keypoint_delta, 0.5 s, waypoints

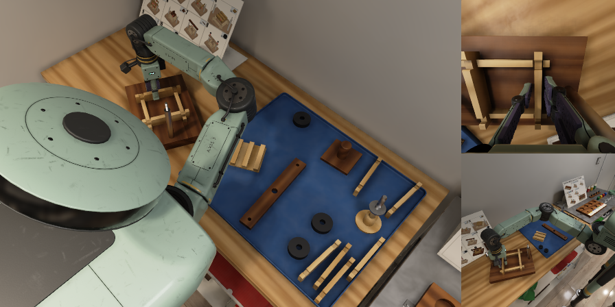R -231 981 934, 0 100 1, -32 -1 95, 23. Base. Camera 1046, 2 82 57, 100 -2 0

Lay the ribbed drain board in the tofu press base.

R505444496501499501500499500 B500500500
